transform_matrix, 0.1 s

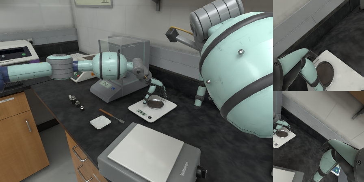R 585 -232 276, 0 0 -100, 100 0 0, 96, tips 15 -12 123, 21 106 124, 4 106 125, -13 107 122. L 767 88 55, 1 1 -100, -98 20 -1, 96, tips 14 19 120, 22 -113 121, 4 -115 124, -13 -115 119. Camera 184 -369 488, 62 63 -47, 72 -69 1
right matrix: 0.000 1.000 -0.001 0.585 1.000 0.000 -0.003 -0.232 -0.003 -0.001 -1.000 0.276; gripper: 0.096; thumb: 0.015 -0.012 0.123; index: 0.021 0.106 0.124; middle: 0.004 0.106 0.125; ring: -0.013 0.107 0.122
left matrix: -0.196 -0.981 0.011 0.767 -0.981 0.196 0.005 0.088 -0.007 -0.010 -1.000 0.055; gripper: 0.096; thumb: 0.014 0.019 0.120; index: 0.022 -0.113 0.121; middle: 0.004 -0.115 0.124; ring: -0.013 -0.115 0.119

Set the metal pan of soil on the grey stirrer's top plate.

right matrix: 0.000 1.000 -0.001 0.585 1.000 0.000 -0.002 -0.232 -0.002 -0.001 -1.000 0.276
left matrix: -0.196 -0.981 0.018 0.766 -0.981 0.196 0.009 0.087 -0.012 -0.016 -1.000 0.050; index: 0.022 -0.115 0.120; ring: -0.014 -0.115 0.119
